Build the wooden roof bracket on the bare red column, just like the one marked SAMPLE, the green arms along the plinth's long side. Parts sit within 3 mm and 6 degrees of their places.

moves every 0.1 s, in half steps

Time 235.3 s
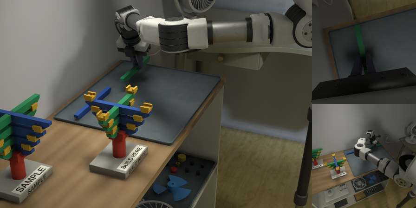C527 R483687692515593534592500460013e512620591

R496424406
R493432397
R496442392
R492446389
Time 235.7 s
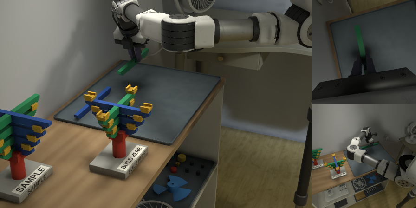C527 R482673673515593534592500461013e514612572

R494450386
R493452384
R495456384
R495458384
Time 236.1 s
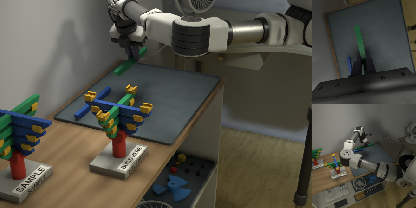C527 R481664650515593534592500461013e520608554

R494460382
R492464382
R492466382
R494468382
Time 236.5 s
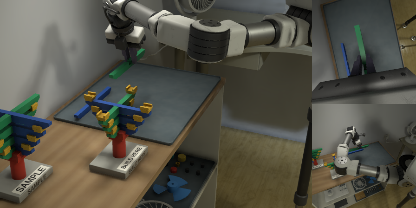C527 R480656627515593535592500461013e530605539

R494468380
R494470380
R492472380
R494476380
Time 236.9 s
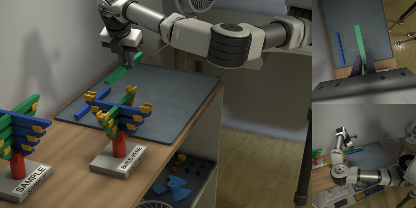C527 R479651606515593535592500461013e540604527

R493478378498500501500
R495482377
R494488382
R494494388e534496476
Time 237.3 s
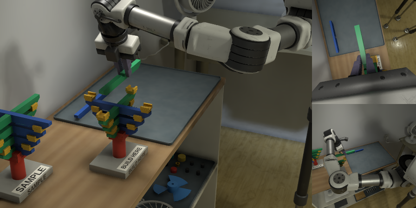C527 R477647582515593534592500461013e549603520

R495500403e524494484
R497510421
R497518448
R497520473
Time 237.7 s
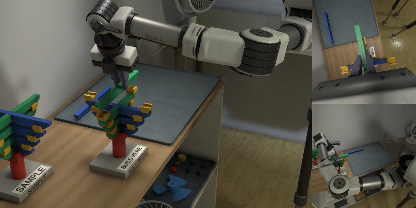C527 R476648563515593534592500461013e553604517

R499516492
hold
hold
hold
hold
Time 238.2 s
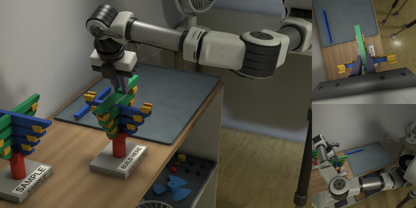C527 R476650561515593534592499461013e554604517

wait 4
R498502501
R498504501
hold
hold
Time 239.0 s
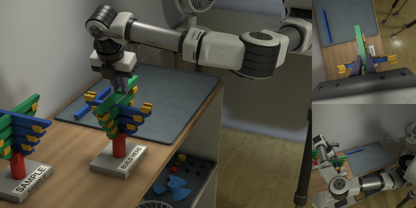C527 R476650562515593534592499461013e553605517

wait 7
R500502500499500498500
hold
R500502500
R500504500
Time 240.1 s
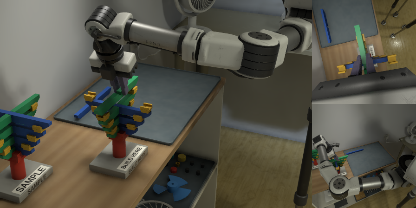C527 R476651562516593534592498461013e553605517

R500506500
R500508500
R500508500
R500506500
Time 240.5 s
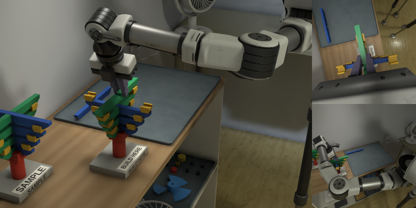C527 R476652562516593534592498461013e553605517

R500504500
hold
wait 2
R500500500500500500515
hold
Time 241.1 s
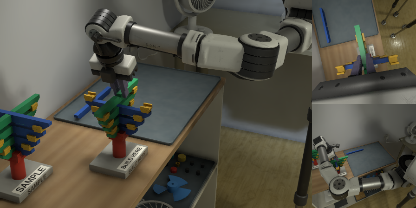C527 R476653562516593534592499461013e553606517

hold
hold
hold
hold
R500496500
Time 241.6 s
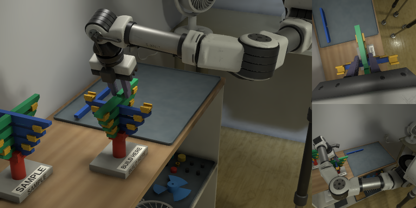C527 R476653562516593534592499461028e553606517

R500488500
R500478500
R500470500
R500472500
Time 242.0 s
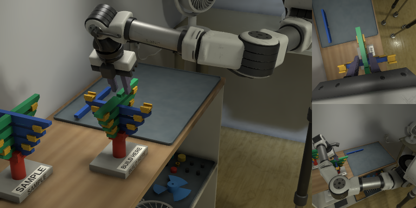C527 R476649562516593534592499461028e553604517

hold
hold
hold
hold
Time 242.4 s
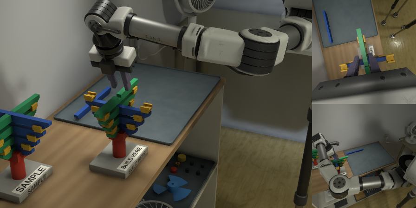C527 R476647562516593534592499461028e553603517

Re503476501
Re506450504
R500498500e507436508
Re506442511
